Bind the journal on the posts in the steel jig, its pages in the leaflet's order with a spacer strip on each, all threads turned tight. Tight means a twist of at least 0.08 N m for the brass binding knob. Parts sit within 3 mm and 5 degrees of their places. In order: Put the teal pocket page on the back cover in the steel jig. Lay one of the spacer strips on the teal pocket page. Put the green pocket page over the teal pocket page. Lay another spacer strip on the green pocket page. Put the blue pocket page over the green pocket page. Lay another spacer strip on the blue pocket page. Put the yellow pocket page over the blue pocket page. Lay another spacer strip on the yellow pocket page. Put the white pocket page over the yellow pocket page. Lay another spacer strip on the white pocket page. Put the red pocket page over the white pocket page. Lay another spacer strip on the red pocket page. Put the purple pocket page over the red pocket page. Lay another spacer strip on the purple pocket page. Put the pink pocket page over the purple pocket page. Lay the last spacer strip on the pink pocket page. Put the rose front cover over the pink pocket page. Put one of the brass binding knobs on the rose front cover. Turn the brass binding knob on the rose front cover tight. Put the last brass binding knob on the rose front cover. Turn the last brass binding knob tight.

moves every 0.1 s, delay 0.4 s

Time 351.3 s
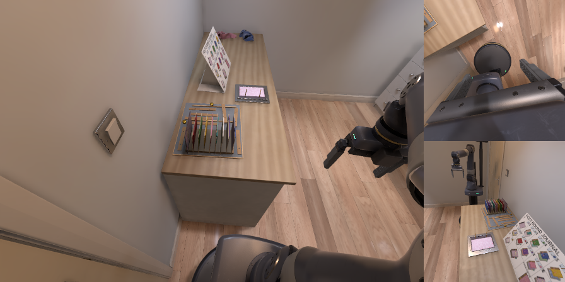C551 R592601312499600500597501478110e542524247

hold
B501497501
B504491505
B507481510
B511472515
B515463519
B518457522
B520451525
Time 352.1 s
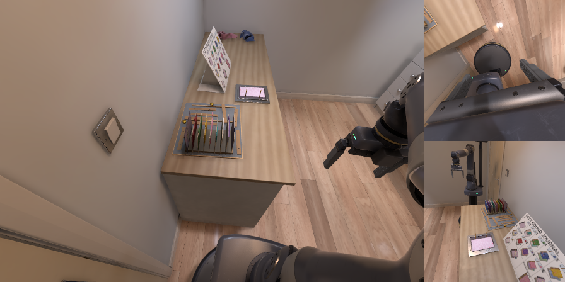C551 R593601312500600500597500478110e543524247

B522446528
R501500500 B524442531
B526439533
B526439532
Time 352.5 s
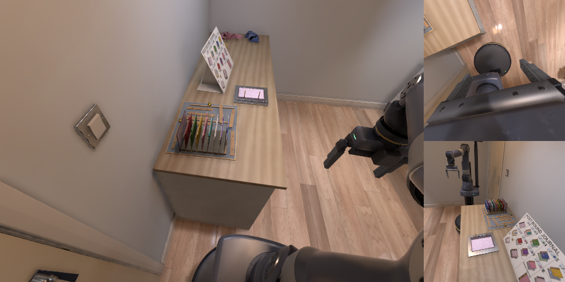C551 R593601312499600500597501478110e542524247

B526438532
B525441531
B524443530
B521449527
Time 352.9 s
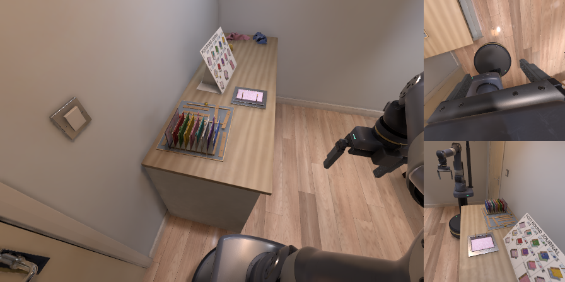C551 R593601312499600500597501478110e539524246

B519453525
B516461521
B513470516
B509478511
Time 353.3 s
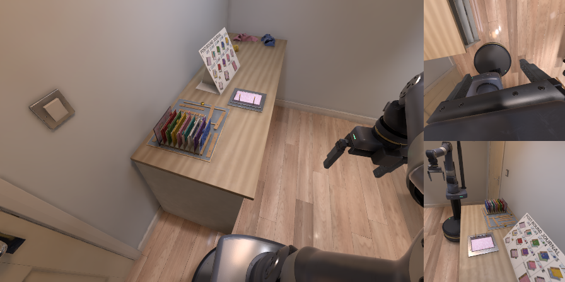C551 R592601312499600500597501478110e542524247

B505486507
B502495503
B502497505
B505492511
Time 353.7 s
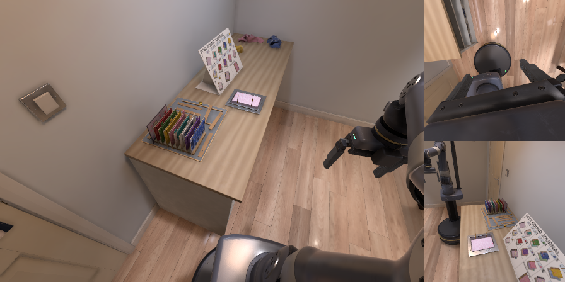C551 R592601312499600500597501478110e542524247

B509486518
B512480525
B516475532
B519470539
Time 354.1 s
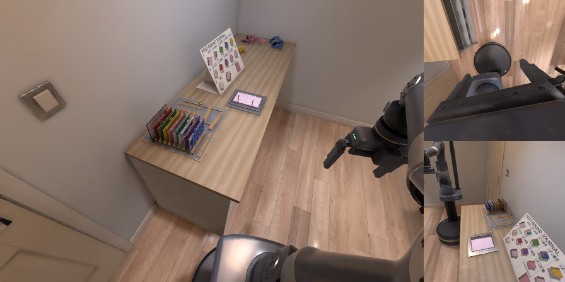C551 R593601312499600500597501478110e543524247

B523466545
B526462551
B529458557
B531454562
